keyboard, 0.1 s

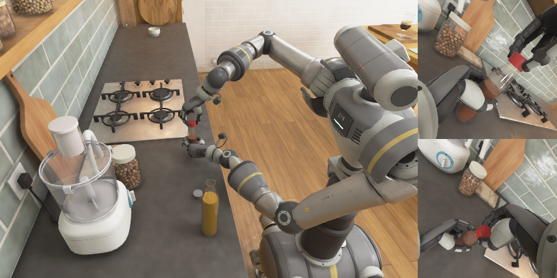R -61 602 860, 0 100 0, -100 0 -8, 23, tips 12 20 104, 20 56 105, 5 56 105, -8 36 47, -18 35 43. L -66 691 868, -31 15 94, 95 0 31, 25, tips 13 -17 104, 21 -54 105, 6 -55 105, -9 -36 47, -18 -35 42. Camera 772, 1 62 78, 100 -1 0

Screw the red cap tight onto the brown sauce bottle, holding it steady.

R> e11 x15 L> x15
